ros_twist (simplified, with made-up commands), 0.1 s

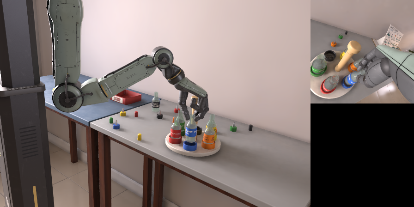R 460 -163 156, 2 -1 -100, 88 -47 3, 11, tips 20 40 148, 31 69 149, 7 71 150, -14 52 67. Base. Camera -277 -937 561, 56 77 -32, 82 -58 4

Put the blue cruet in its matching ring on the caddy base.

twist: {linear: {x: -0.001, y: -0.007, z: -0.034}, angular: {x: -0.07, y: 0.05, z: 0.00}}
gripper: {position: 0.001}
thumb: {thumb_x: 0.000, thumb_y: 0.000, thumb_z: 0.000}
index: {index_x: 0.000, index_y: 0.000, index_z: 0.000}
middle: {middle_x: 0.000, middle_y: 0.000, middle_z: 0.000}
ring: {ring_x: 0.000, ring_y: 0.000, ring_z: 0.000}
cmd_vel: {linear: {x: 0.000, y: 0.000}, angular: {z: 0.00}}
